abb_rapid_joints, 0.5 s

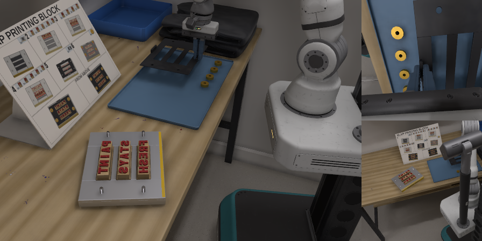R joints 29 16 128 -1 36 76, 403 -191 76, -1 0 -100, 97 -25 0, 5. Torso joints 434. Camera 397 988 655, 4 -81 -59, -100 -8 5
MoveAbsJ [28.8,16.1,128.2,-0.6,35.9,76.4], vmax, fine, tool0;
g_MoveTo 5.5;
Set_torso [434.0];

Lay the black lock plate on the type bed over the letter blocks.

MoveAbsJ [13.4,13.3,131.9,0.3,34.9,85.9], vmax, fine, tool0;
g_MoveTo 0.0;
